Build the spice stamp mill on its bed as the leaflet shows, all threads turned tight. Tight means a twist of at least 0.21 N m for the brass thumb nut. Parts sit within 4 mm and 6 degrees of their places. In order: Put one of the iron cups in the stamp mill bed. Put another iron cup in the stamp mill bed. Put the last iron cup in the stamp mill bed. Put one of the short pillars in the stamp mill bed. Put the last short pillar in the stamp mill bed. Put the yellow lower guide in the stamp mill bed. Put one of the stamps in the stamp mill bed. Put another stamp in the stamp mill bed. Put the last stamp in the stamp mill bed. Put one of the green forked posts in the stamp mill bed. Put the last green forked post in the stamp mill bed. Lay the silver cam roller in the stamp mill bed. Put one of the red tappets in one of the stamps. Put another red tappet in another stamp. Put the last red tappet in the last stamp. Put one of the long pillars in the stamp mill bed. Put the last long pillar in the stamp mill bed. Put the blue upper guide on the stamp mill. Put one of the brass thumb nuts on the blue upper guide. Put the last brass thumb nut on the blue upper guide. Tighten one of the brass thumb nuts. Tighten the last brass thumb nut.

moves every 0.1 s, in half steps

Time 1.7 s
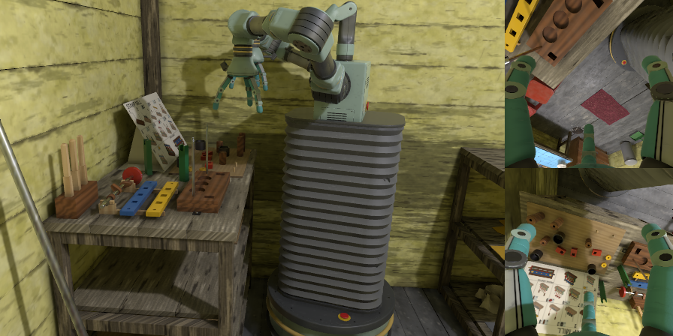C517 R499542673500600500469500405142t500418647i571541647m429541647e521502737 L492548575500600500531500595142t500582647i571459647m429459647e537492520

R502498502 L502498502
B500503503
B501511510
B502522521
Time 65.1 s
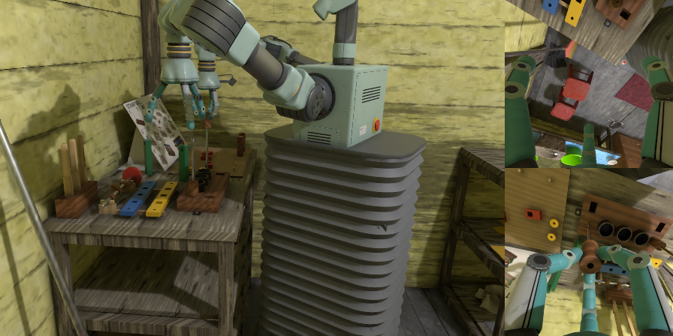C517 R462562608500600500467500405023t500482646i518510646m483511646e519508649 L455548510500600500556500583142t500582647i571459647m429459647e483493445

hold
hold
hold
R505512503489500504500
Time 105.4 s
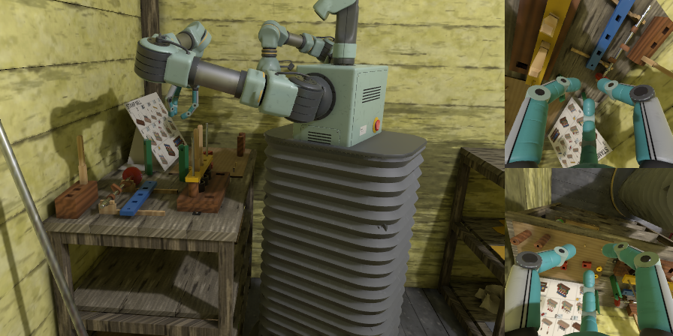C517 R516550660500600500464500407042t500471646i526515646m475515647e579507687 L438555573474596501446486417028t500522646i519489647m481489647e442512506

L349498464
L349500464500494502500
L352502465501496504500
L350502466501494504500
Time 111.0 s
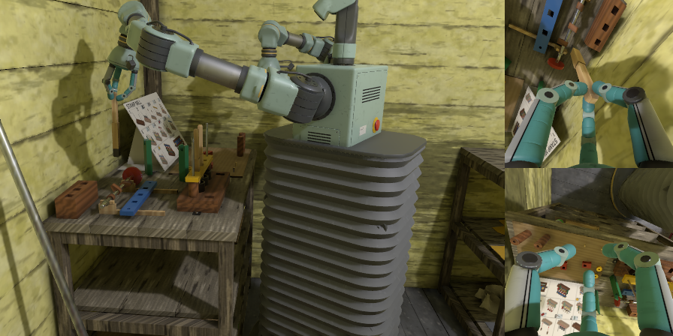C517 R516550660500600500464500407042t500471646i526515646m475515647e579507687 L399542569470595500450484415010t500514646i509495645m488493647e444506507

L653496558500504498500
L653498558
L655498560500504498500
L655498558m515514489
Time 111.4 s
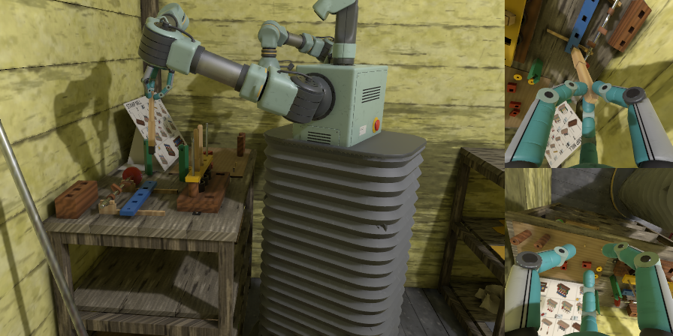C517 R516550660500600500464500407042t500471646i526515646m475515647e579507687 L425542579470595501449484416010t500514646i509495645m488493647e445503509

L653496558502504498500
L650498557
L644506554e508506588
L633518550500502498500e508514590
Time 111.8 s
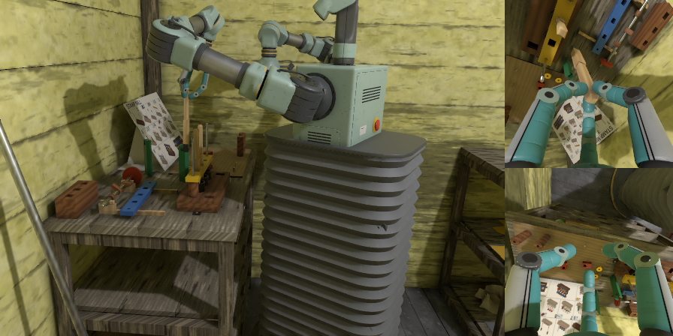C517 R516550660500600500464500407042t500471646i526515646m475515647e579507687 L451543590470595501447485416010t500514646i509495645m488493647e446501522

L596534536
L558544520
L523534506t499486493i489506494m515514489
L508518499
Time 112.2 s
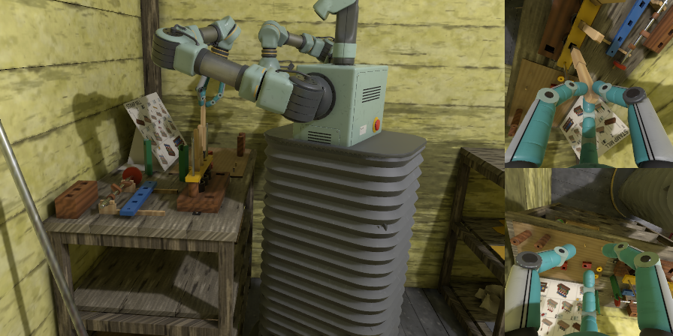C517 R516551660500600500464500407042t500471646i526515646m475515647e579507687 L461549594471596501447485417010t500514646i509495645m488493647e447506532

L501502496502502500500
hold
hold
L500498498499504496500
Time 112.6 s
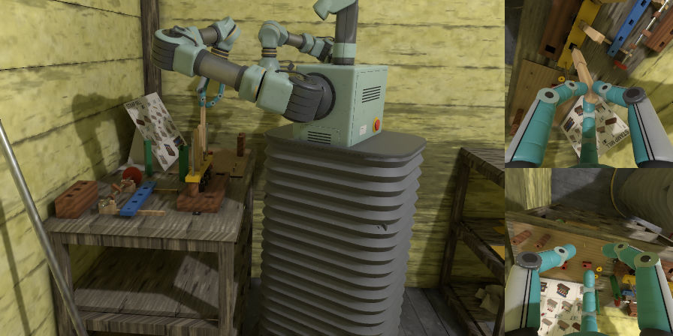C517 R516550660500600500464500407042t500471646i526515646m475515647e579507687 L461550594471596502446485417010t500514646i509495646m488493647e446506531

L499500496499506492500
L499508494t499486492i490506494
L501520494
L501540496
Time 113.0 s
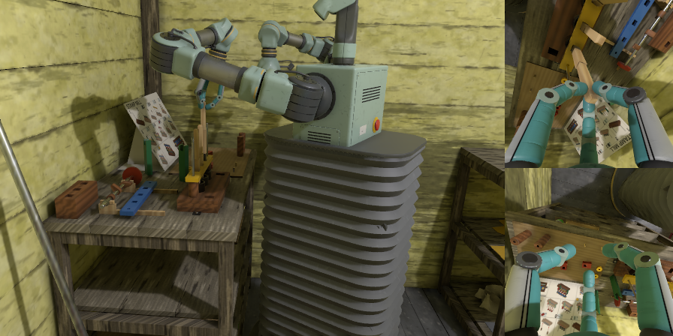C517 R516550660500600500464500407042t500471646i526515646m475515647e579507687 L461552593474597502443487419010t500514646i509495646m488493647e446508531

L502558498
L502570498
L502574498t499486493i491506495
L502560498
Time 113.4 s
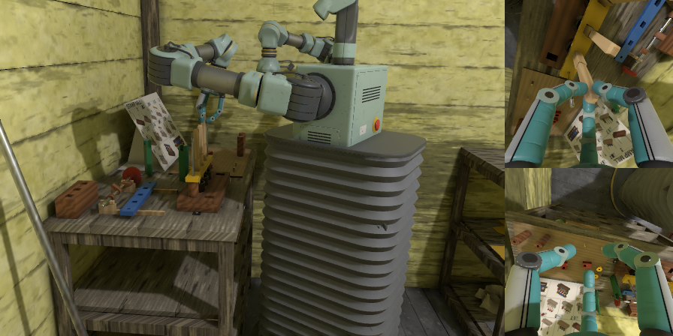C517 R516551660500600500464500407042t500471646i526515646m475515647e579507687 L461564593474597502443487419010t500514646i509495646m488493647e444517531

L502540498
hold
L502504498
hold
hold
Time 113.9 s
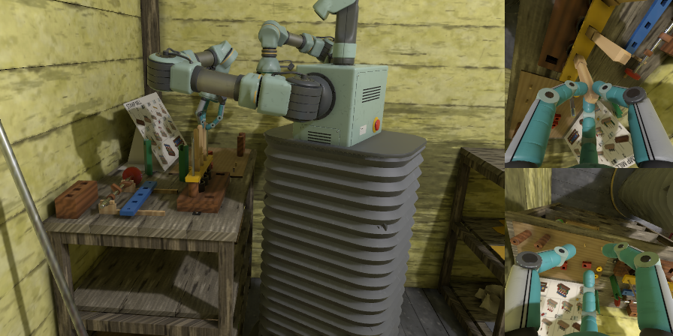C517 R516550660500600500464500407042t500471646i526515646m475515647e579507687 L461568593474597502444487419010t500514646i509495646m488493647e443521531

Lt499486493i492505495m515515489
hold
L499498496
L499500496
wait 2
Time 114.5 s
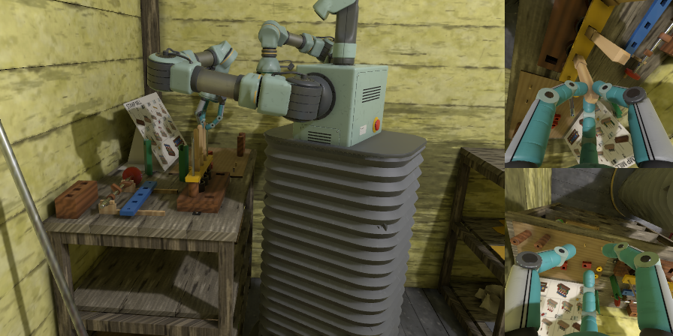C517 R516550660500600500464500407042t500471646i526515646m475515647e579507687 L461568593474597502443487419010t500514646i509495645m488493647e443521531

R483480487500498502500i499500500m501499500 Lt499489494i495503497m512510492
R463468474501494504500t500503499i495497498m505497498 L500498498t500496498i498501499m504504498
R426470452501490506500t500499500i499500500m501500500 Lt500501500i501500500m499500500
R397490433501488506500t500503500i496498499m504498499 L499494494t500502500i502499500m498499500
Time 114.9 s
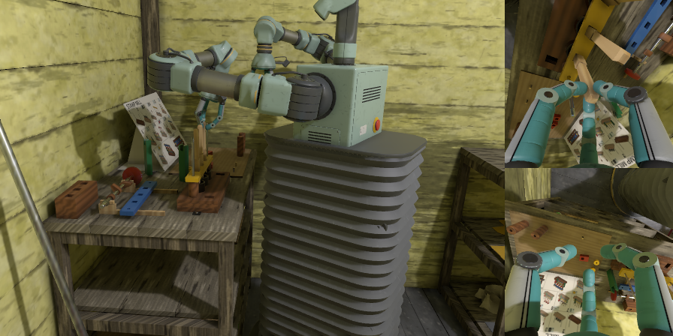C517 R508547656498600500467499406038t500472646i523513646m477513646e573504685 L461568593474597502444487419013t500516647i510495646m486492647e443521531

R376510418501488508500t500499501i501501501m498501501 L496472489502500498500t500503500i503498500m497499500
R367520416502486510500 L488448478501500496500t500504500i504498500m497498500
R369524416502486510500 L467436443501500494500t500506500i507496501m495497500
R369522416502486510500 L446444404498500490500t500503500
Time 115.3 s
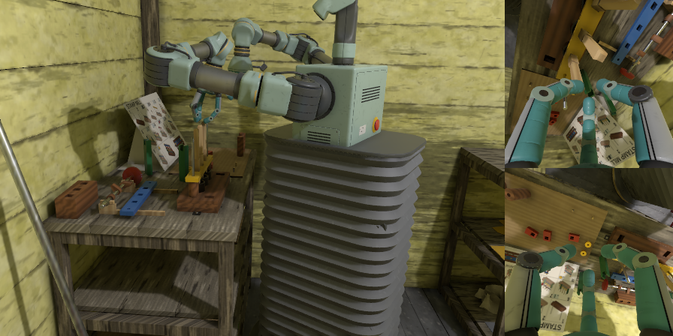C517 R485550642493600501475499403039t500472647i524514646m476514647e551504677 L458560588477597502443488419024t500521647i515491646m482490647e443517526

R371522413500486510500 L428460371498500488500i504497501m498499500
R369524414502486510500 L420474358498500488500i502498500
R371530415502486510500 L417482354498500488500
R374538421502488510500 L418484356498500488500
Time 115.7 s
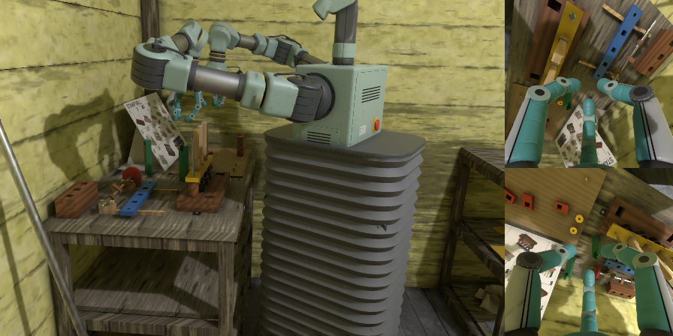C517 R461555626489599500483499401040t500472647i524514646m476514647e531507663 L444556563484599502442492419027t500522647i518489646m481489647e442515499

R383556427502488510500 L420482358498500488500i501500500
R395578435502486512500 L420482360498500488500
R418604450502486512500 L420482360498500488500
R443620465502488510500 L420484360498500488500
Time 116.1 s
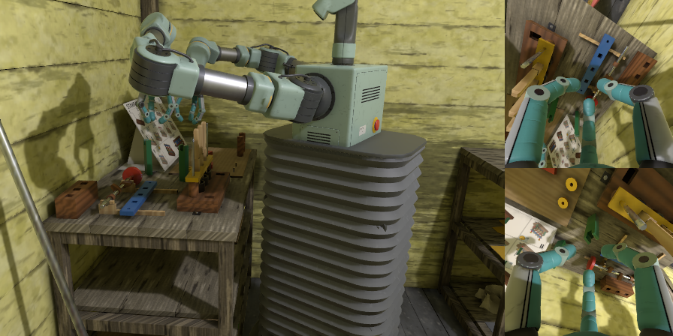C517 R443570615483599500491499400040t500472647i524514646m476514647e517516649 L429554538492600501442496419028t500522647i519489646m481489647e449516475

R468612481501490508500 L420484360498500488500
R488590492 L424484367498500488500
R500552498501496506500 L437484385498500490500
R504522501 L454488413497500492500
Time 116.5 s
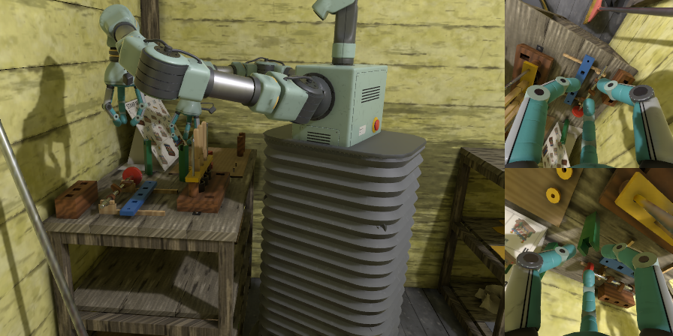C517 R440585613480598500495499400040t500472647i524514646m476514647e514527647 L416552516499600501442501419028t500522647i519489646m481489647e456516462

L475490450
R504496501500500500500 L490494477
L499496496
hold
